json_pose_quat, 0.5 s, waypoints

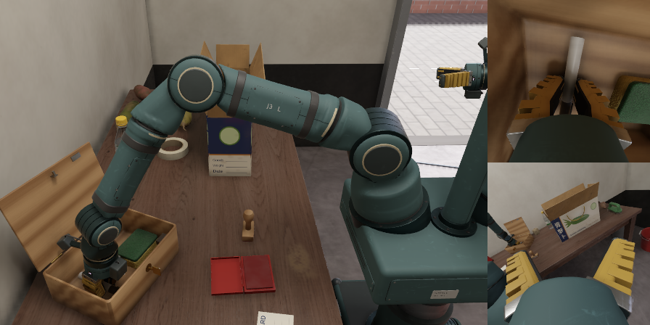R 414 -103 346, 37 92 -16, 90 -40 -19, 87. L 6 755 21, 8 16 -98, 89 -46 0, 14. Camera -606 463 754, 83 -3 -55, -3 -100 1
{"right": {"position": [0.414, -0.103, 0.346], "rotation": [0.414, -0.670, -0.362, -0.499], "gripper": 0.087}, "left": {"position": [0.006, 0.755, 0.021], "rotation": [0.047, -0.850, -0.519, -0.074], "gripper": 0.014}}

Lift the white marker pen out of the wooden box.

{"right": {"position": [0.414, -0.102, 0.346]}, "left": {"position": [0.007, 0.756, 0.077], "rotation": [0.046, -0.850, -0.520, -0.074], "gripper": 0.008}}
